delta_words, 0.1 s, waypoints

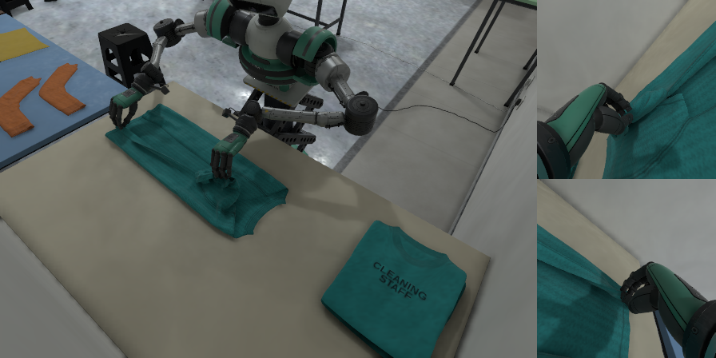R -500 815 957, -28 90 -34, -55 -44 -71, 0, tips 16 46 121, 21 59 125, 4 55 124, -12 52 122, -28 54 109. L -115 787 708, -11 89 -45, 63 41 66, 0, tips 17 -45 122, 21 -59 126, 4 -57 124, -13 -52 122, -27 -54 109. Base. Camera 852, 3 75 66, 100 -5 0

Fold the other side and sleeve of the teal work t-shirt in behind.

R up 1t502520489i499483493m501493497r500501500l500500500 L left 4 up 2 away 5 tipnear 1 cw 3 tipright 2t502477488i499520492m501506497r500500500l500499500 B500500500
